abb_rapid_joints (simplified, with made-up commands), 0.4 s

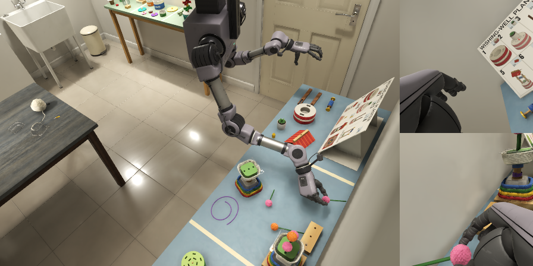R joints 18 13 63 -38 -49 126, 616 -487 72, 70 -4 -71, -6 -100 0, 14, tips 16 27 124, 22 66 125, 5 45 63, -12 43 55, -28 40 51. L joints -15 10 136 0 -55 0, 450 307 220, 49 12 -87, -87 12 -47, 96, tips 15 22 118, 27 -115 120, 5 -117 119, -17 -116 115, -42 -112 96. Torso joints 514. Base. Camera 448 -1150 1151, -33 60 -73, 93 35 -13
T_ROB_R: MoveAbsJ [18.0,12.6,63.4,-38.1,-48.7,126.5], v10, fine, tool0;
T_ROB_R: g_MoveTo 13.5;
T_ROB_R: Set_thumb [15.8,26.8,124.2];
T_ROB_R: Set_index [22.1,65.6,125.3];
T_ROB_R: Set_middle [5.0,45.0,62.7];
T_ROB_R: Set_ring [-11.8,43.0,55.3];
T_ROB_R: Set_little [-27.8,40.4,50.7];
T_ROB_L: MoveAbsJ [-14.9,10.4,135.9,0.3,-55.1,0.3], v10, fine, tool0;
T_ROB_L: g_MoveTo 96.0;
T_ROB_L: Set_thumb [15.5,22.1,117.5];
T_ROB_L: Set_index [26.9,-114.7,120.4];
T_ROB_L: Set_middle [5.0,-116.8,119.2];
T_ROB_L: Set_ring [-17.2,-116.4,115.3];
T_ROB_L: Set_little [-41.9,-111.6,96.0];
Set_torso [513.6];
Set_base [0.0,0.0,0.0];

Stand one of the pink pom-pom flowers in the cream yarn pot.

T_ROB_R: MoveAbsJ [16.0,12.0,69.2,-39.0,-54.5,119.5], v60, fine, tool0;
T_ROB_R: g_MoveTo 0.0;
T_ROB_R: Set_thumb [17.8,42.8,119.2];
T_ROB_R: Set_index [21.1,49.4,120.1];
T_ROB_R: Set_middle [5.0,44.2,63.5];
T_ROB_R: Set_ring [-11.6,42.2,55.8];
T_ROB_R: Set_little [-27.6,40.5,50.7];
T_ROB_L: Set_thumb [15.2,23.3,117.7];
T_ROB_L: Set_index [27.0,-118.2,117.4];
T_ROB_L: Set_middle [5.0,-116.3,119.8];
T_ROB_L: Set_ring [-17.2,-115.7,116.0];
T_ROB_L: Set_little [-42.2,-111.5,96.5];
Set_base [-0.2,-0.1,0.0];
